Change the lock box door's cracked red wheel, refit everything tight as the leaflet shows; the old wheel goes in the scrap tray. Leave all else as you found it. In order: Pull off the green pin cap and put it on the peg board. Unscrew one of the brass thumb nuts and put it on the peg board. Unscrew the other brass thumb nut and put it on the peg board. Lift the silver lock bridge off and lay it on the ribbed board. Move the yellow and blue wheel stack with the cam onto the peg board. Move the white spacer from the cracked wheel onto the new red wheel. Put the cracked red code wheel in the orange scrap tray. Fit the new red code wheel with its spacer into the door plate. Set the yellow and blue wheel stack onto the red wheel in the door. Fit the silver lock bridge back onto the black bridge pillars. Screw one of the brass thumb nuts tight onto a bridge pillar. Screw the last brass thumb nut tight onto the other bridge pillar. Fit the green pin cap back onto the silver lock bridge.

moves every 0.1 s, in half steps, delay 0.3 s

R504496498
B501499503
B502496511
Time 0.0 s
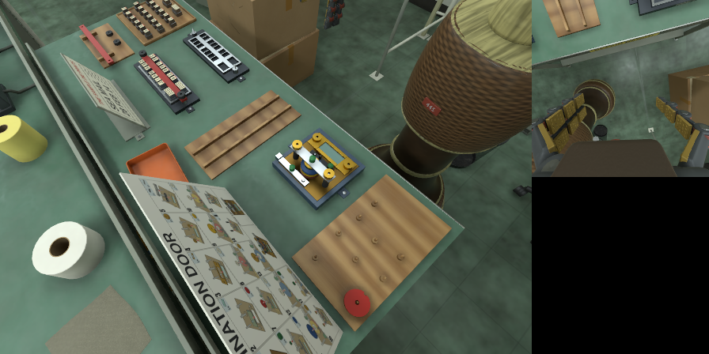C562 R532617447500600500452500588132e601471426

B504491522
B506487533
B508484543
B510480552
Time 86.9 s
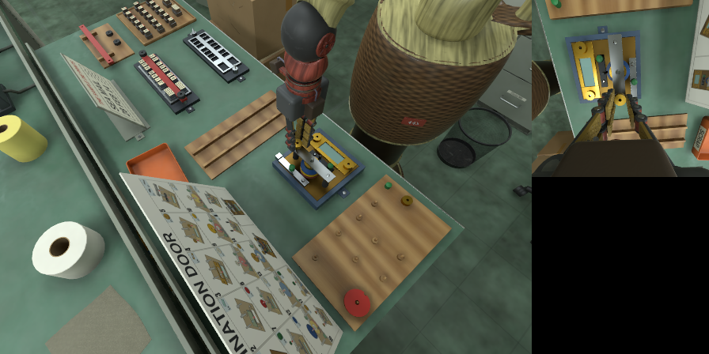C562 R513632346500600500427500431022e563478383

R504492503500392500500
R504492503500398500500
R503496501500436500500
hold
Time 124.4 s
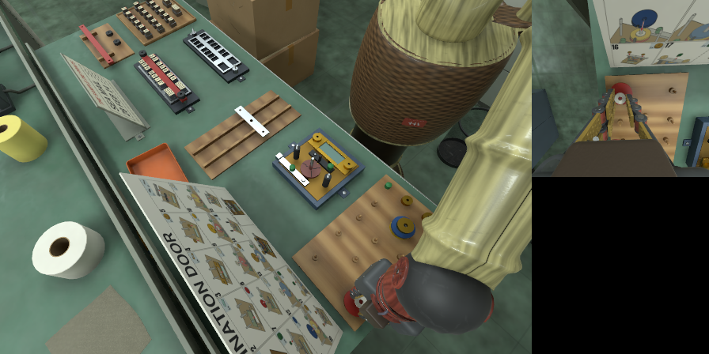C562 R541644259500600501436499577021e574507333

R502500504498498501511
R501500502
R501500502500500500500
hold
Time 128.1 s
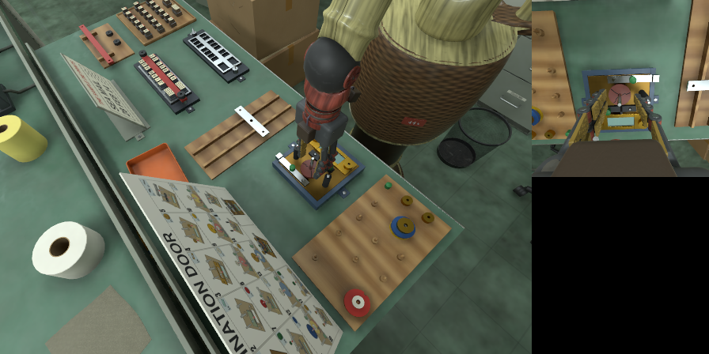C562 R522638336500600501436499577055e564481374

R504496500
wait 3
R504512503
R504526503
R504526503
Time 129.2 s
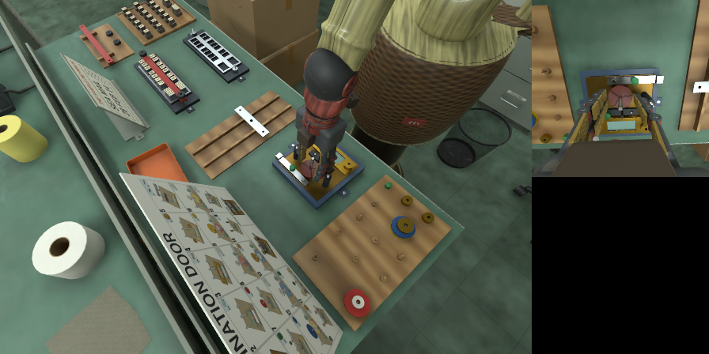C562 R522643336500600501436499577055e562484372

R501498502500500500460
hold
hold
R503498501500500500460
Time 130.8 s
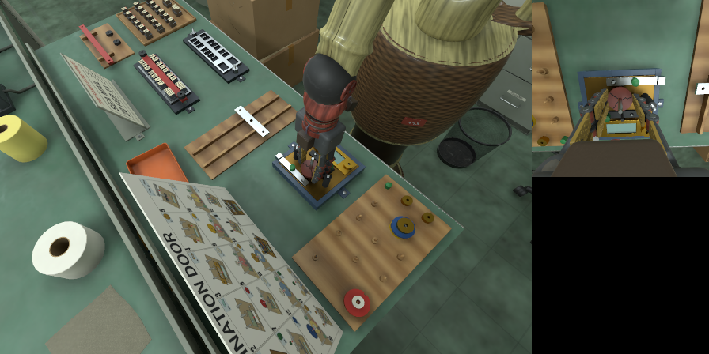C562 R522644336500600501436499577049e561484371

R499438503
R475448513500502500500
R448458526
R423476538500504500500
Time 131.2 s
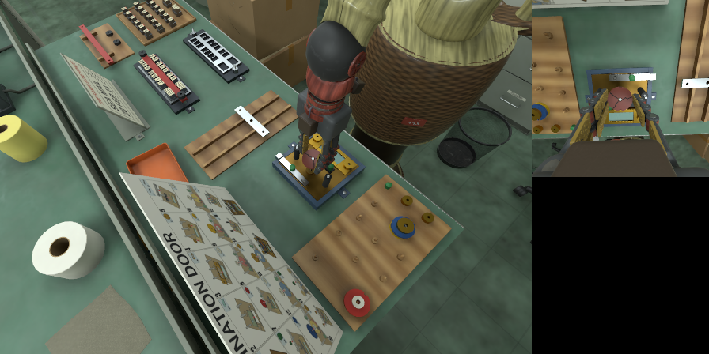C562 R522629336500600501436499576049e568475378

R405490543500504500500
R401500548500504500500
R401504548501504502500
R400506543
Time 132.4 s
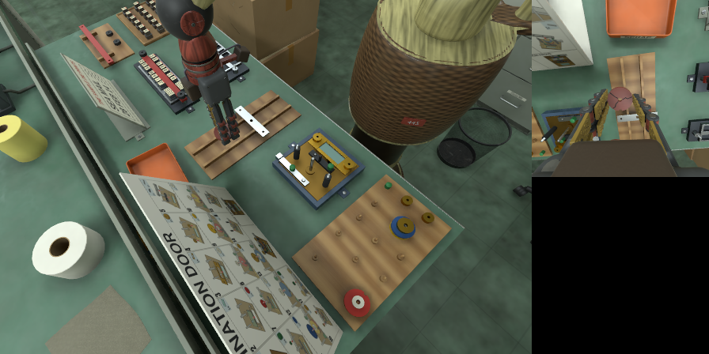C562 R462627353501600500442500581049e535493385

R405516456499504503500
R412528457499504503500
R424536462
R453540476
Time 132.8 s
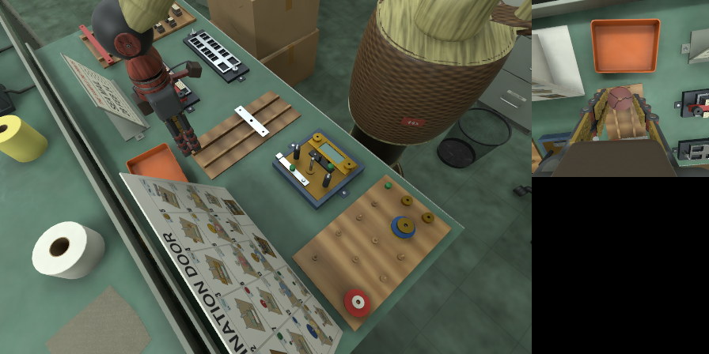C562 R443629347501600501444500583049e525505381

R477534487
R495520496
R504506498499502503500
R504500500
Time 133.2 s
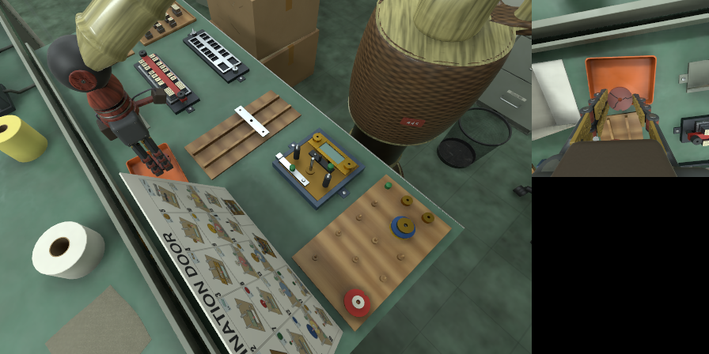C562 R425639338501600501445500584049e514527376

hold
hold
hold
R504514503
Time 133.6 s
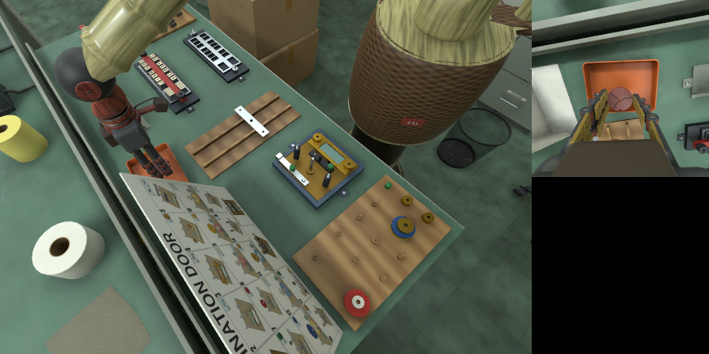C562 R425641338500600500446500584049e514528376

R504534503
R504542503
R503534501
R503518501
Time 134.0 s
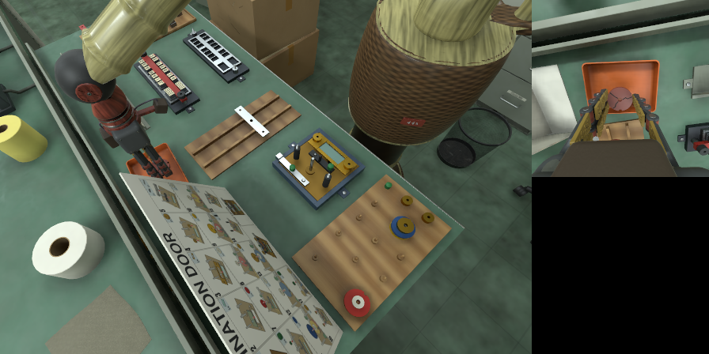C562 R425642338500600500446500584049e514529375

R504504503500500500511
R504496503
R504498503
hold
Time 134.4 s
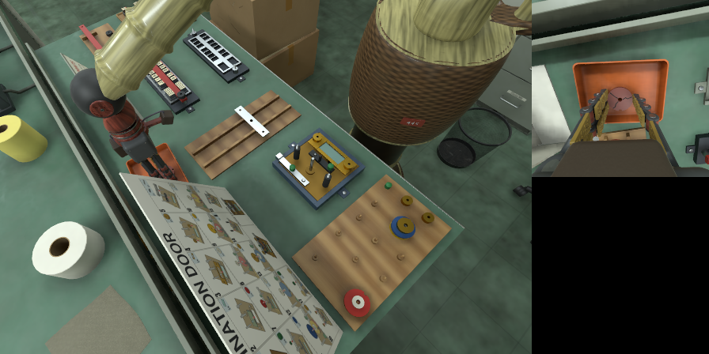C562 R425651338500600501446500584049e513535375

hold
hold
hold
hold
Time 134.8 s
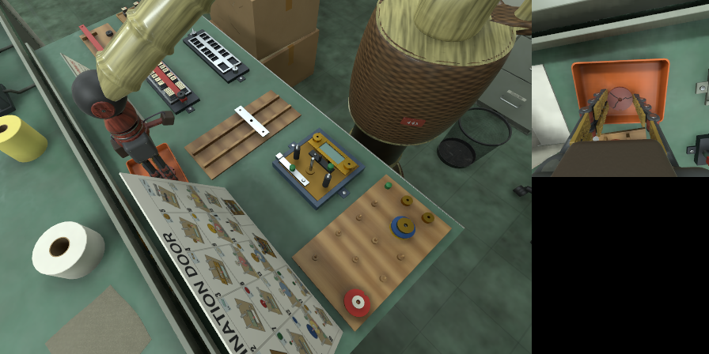C562 R425651338500600501446500584057e512535375

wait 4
R505494502
hold
hold
hold
R503480501
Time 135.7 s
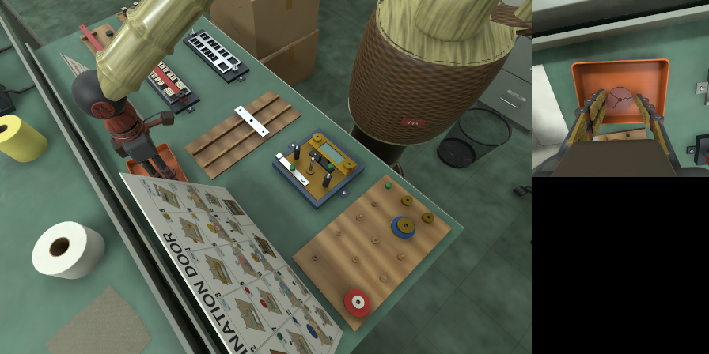C562 R425651338500600501446500584060e513535375

R503464501
R503448501
R509444504
R528444510
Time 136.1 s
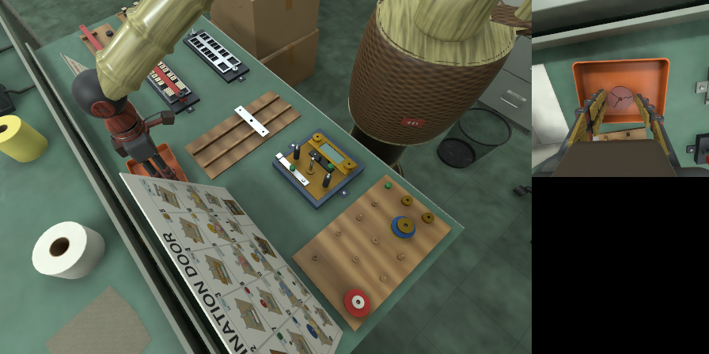C562 R425649338500600501446500584060e513532375

R554452519500498500503
R580462525
R596474529500498500500
R606486531500498500500
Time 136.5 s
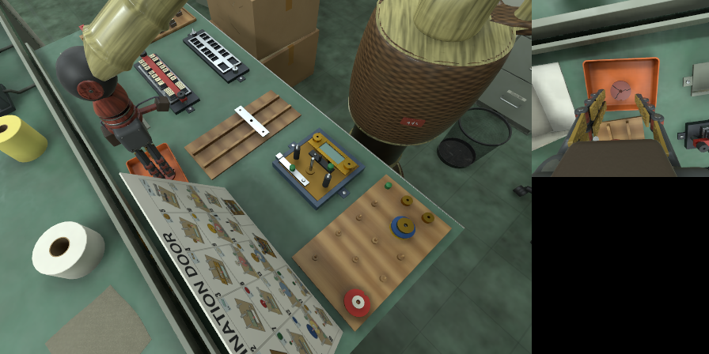C562 R429638339500600500446500584060e518519377

R605492529
R605494518501498497500
R607494503501496497500
R605494484
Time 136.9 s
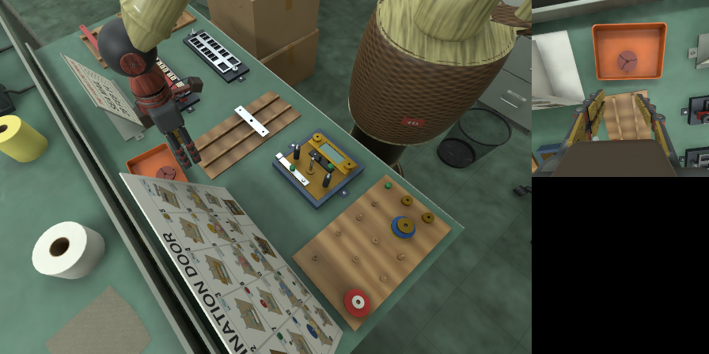C562 R450634345499600500444499583063e530501381

R602494465502498499500
R593494449501498497500
R584494436499498498500
R573496426499498498500
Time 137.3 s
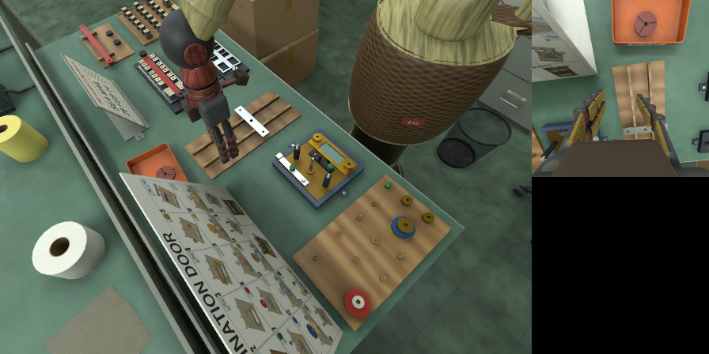C562 R472633344499600500443499582063e542491379

R568496417501496497500
R564494413
R561494412
R562496414497498499500
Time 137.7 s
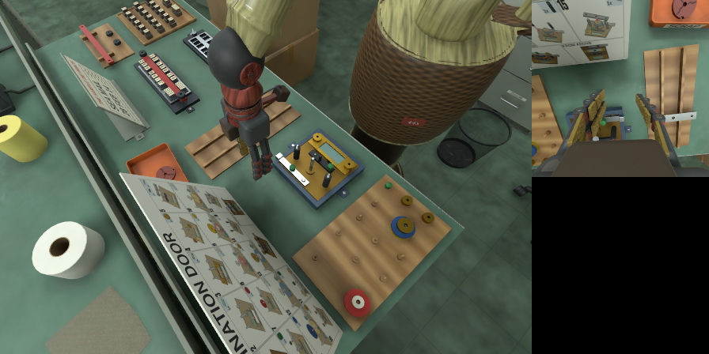C562 R490633330499600501441499581063e551488371

R563496415
R563496415500496500500
R562494414
R561494412497498499500
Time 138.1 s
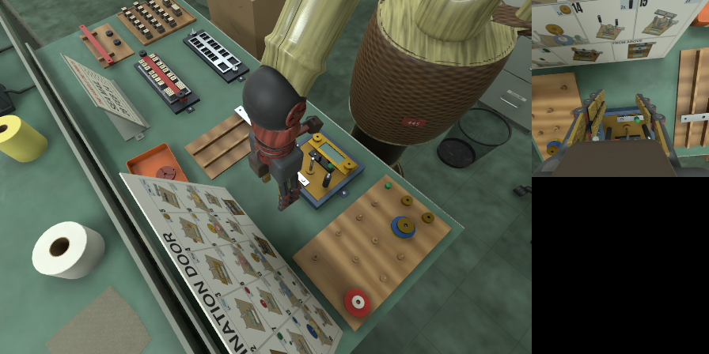C562 R502633312499600501440499580063e556489364

R562496414497498499500
R562496414
R562498414499498498500
R562500414499496498500
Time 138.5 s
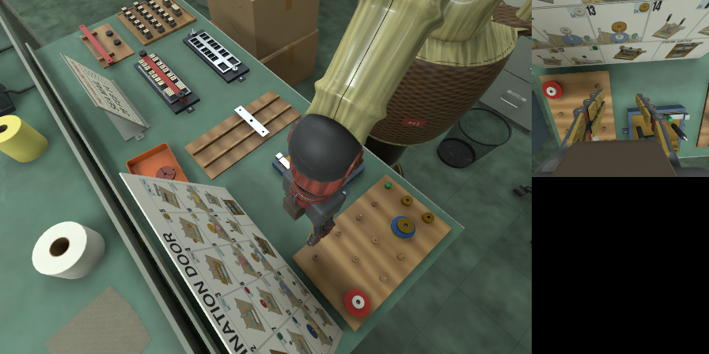C562 R517632291499600501438499579063e564492352

R560506414
R558518423497498499500
R552530433497498499500
R534534454
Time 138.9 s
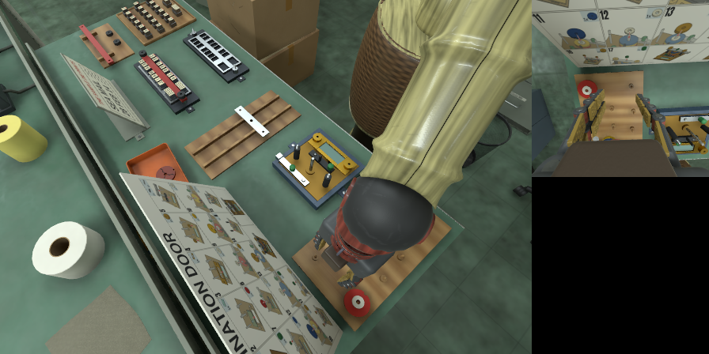C562 R530633272500600501437499577063e571498341

R515532478
R503520496
R500508504
hold
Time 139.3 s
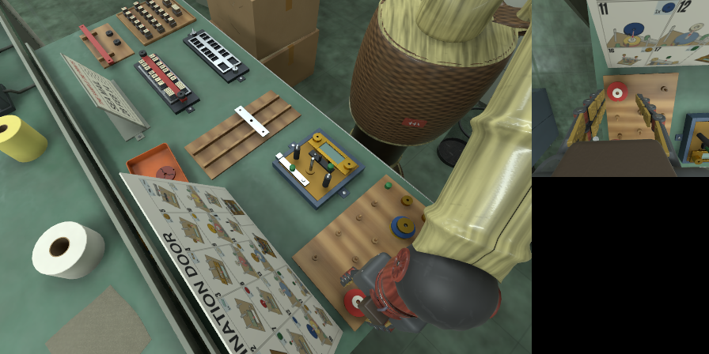C562 R539639259500600501436499577063e574504334

hold
hold
hold
R501498502
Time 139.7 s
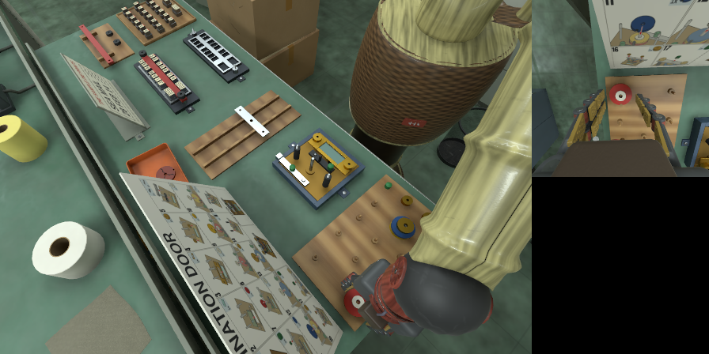C562 R540642258500600500436500577063e574506333

R499498503
R499500503
R499498503
hold
hold
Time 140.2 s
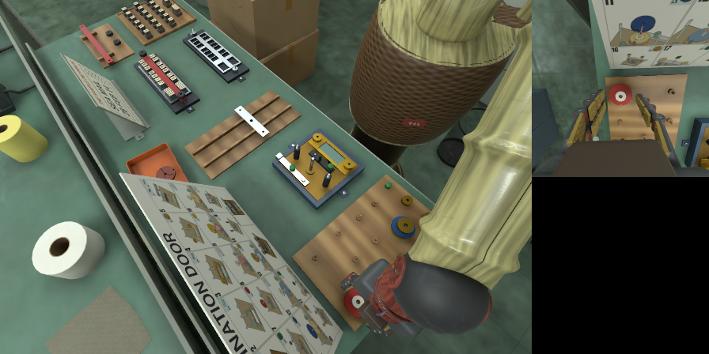C562 R540643258500600500436500577063e573507333

R499510503
R497520504
R499522503
R501512502
R501506502
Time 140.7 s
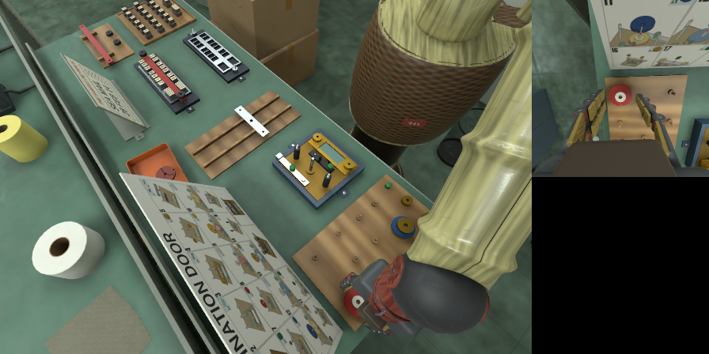C562 R539645258500600500436500577063e573509332

R501500502500500500460
R501498502500500500460
R501498502498500501460
hold
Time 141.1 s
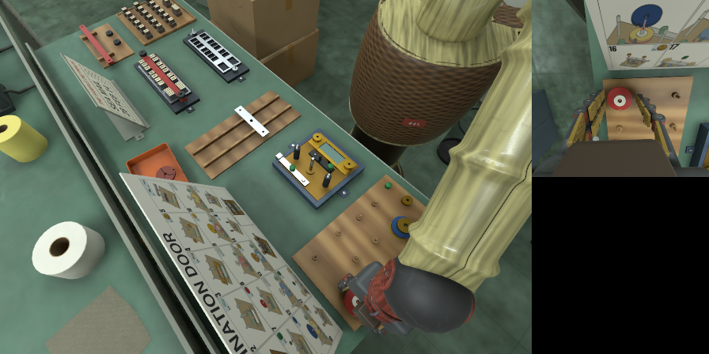C562 R539648258500600501436500577063e573510332

hold
R499496503500500500460
R499496503500500500460
R501496502500500500460
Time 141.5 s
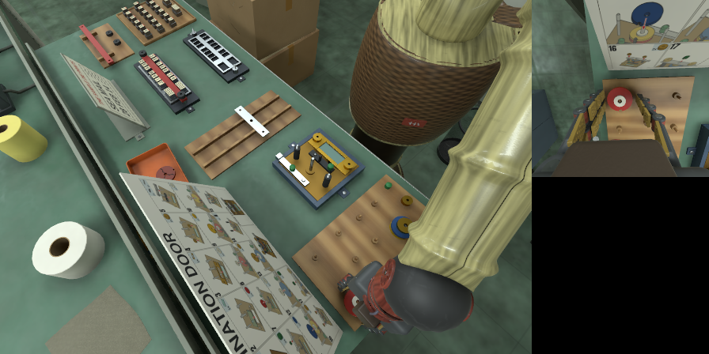C562 R539648258500600500436500577062e573510332

R501496502500500500490
R501496502500500500490
R501496502500500500490
hold
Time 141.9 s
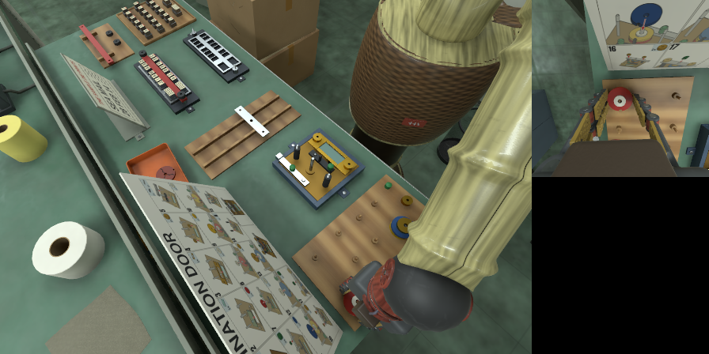C562 R539648258500600500436500577050e573510332

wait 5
R502496504
hold
R504496503
R504494503
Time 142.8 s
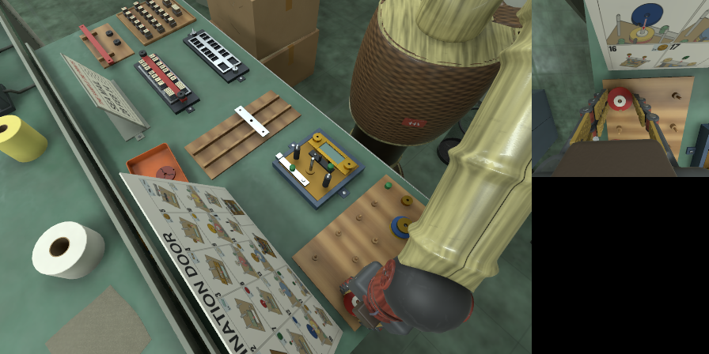C562 R539648259500600500436500577049e573510332

R502486504
R499478503
R501468502
R500462504
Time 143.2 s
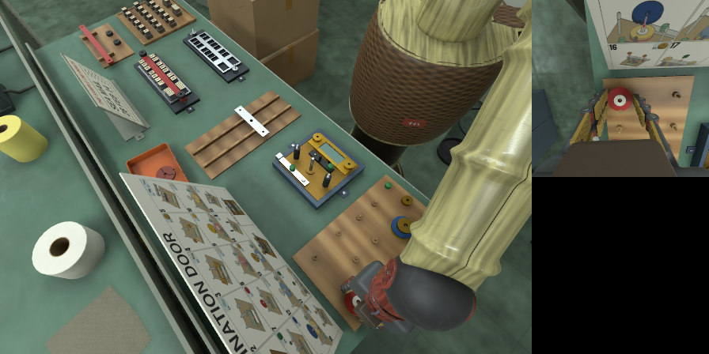C562 R540648259500600500436500577049e573510332

R499448514
R496438530
R490438556
R484448579
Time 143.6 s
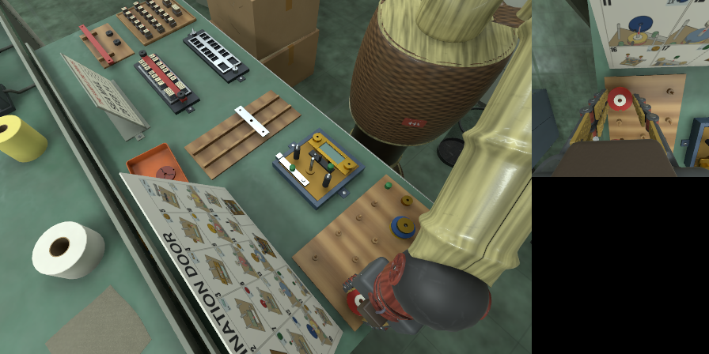C562 R540641259500600500436500577049e574506334

R482462592
R479474596
R478482597
R479488598
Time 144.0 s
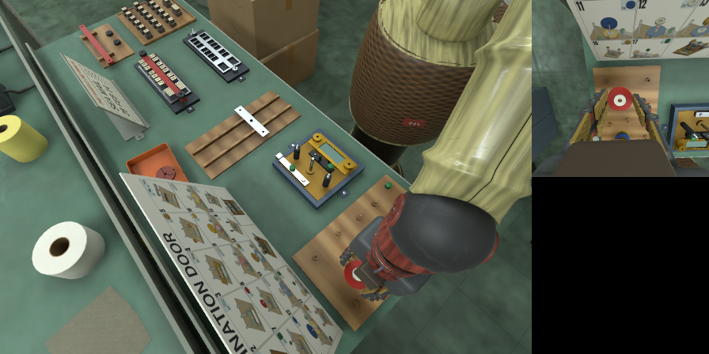C562 R536629275500600499436500577049e574491347

R480488597
R481488599
R481488599
R481490599
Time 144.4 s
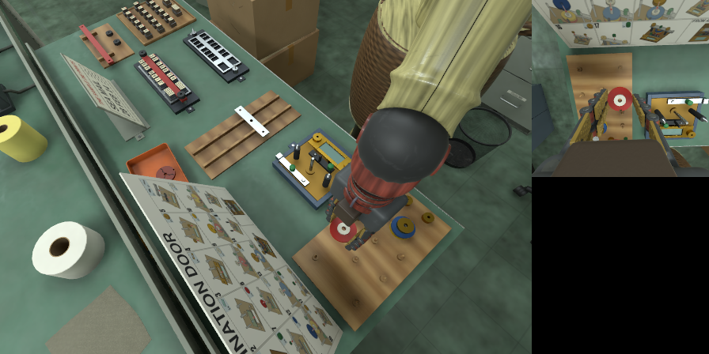C562 R531626296500600499436500577049e573483359

R479492598
R479496596
R482504592
R483510582
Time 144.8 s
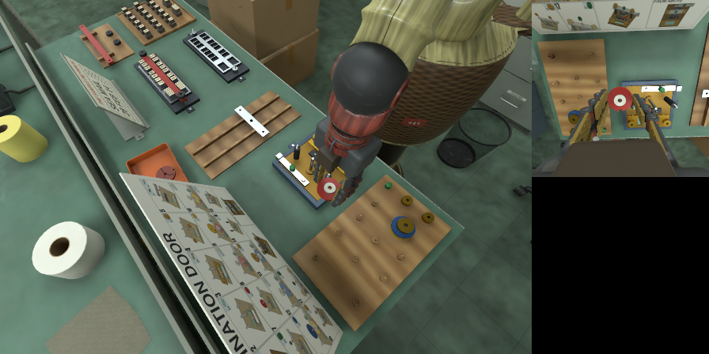C562 R526624317500600499436501577049e572477371

R489518559
R495522532
R500516512
R502508504
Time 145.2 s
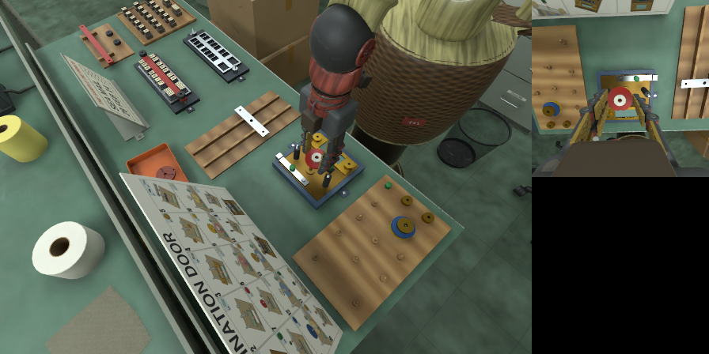C562 R522627334500600500436501577049e569475379

hold
hold
hold
R501498502
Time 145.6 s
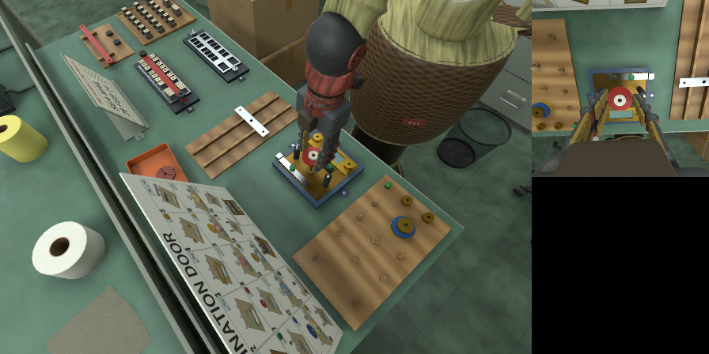C562 R522630336500600501436500577049e568476378

R500502500
R502508499
R503510501
R503508501
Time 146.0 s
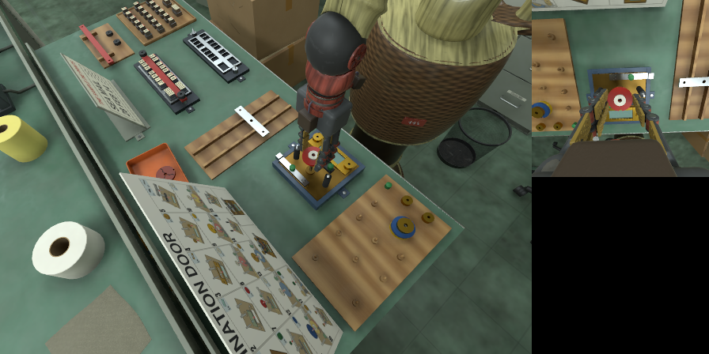C562 R522630336500600500436500577049e568476378

R501504502
hold
hold
R503512501
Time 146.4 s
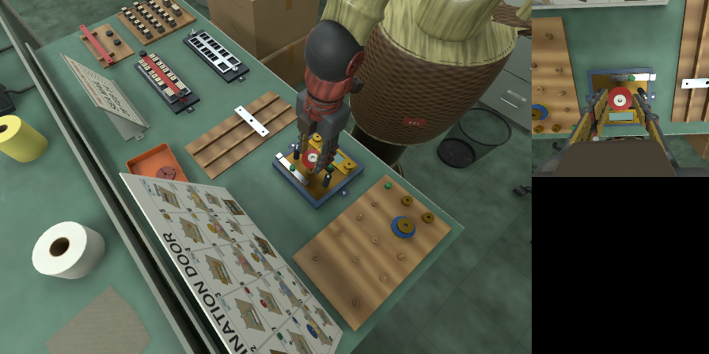C562 R522633336500600500436500577049e566478377

R501528502
R501536502
R501532502
R503530501
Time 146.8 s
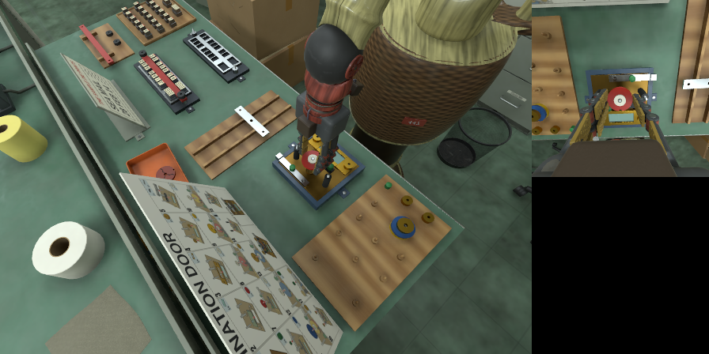C562 R522635336500600500436500577049e566479376

R503526501
R504516503
R502504504501500502510
R504498503500500500505
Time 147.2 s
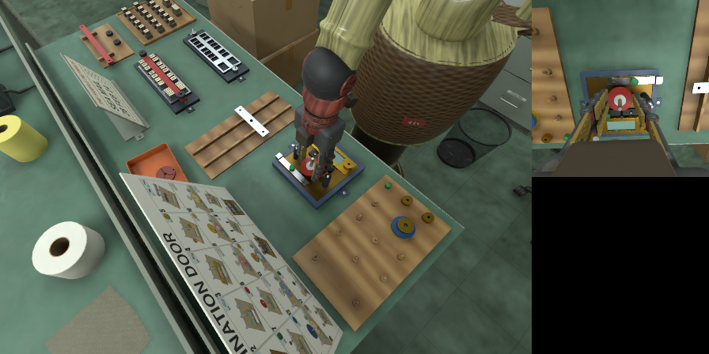C562 R522644336500600500436500577049e561484372

R503498501
hold
hold
hold
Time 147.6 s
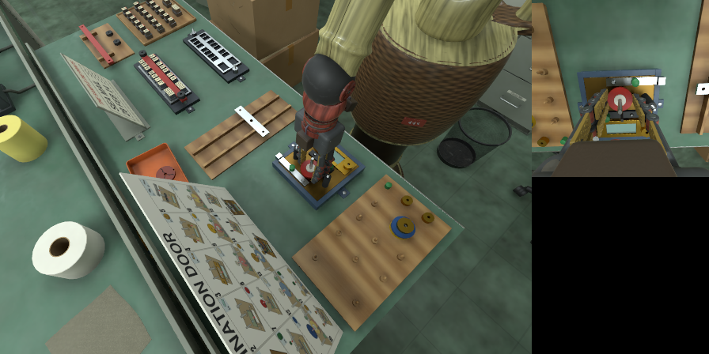C562 R522645336500600501436500577049e561485372

hold
hold
hold
hold
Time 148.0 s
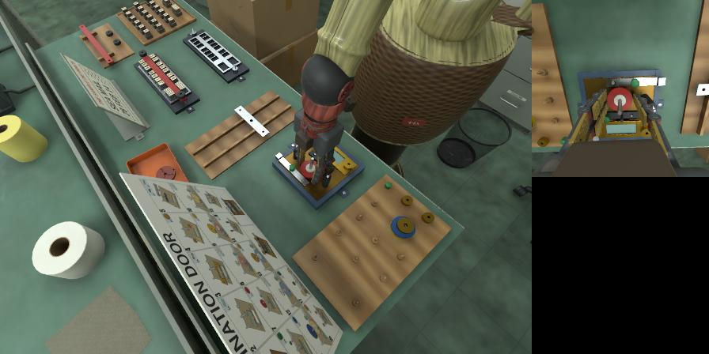C562 R522645336500600501436500577054e561485372

R503482501
R503466501
R503452501
R504446503
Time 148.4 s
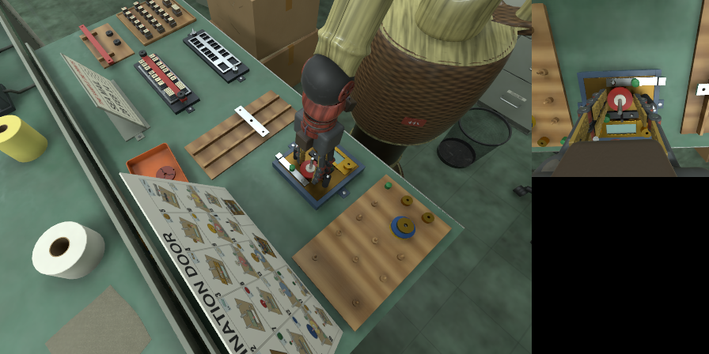C562 R522645336500600501436500577054e561485372

R504442503
R506444499500500500508
R523452483
R545464466
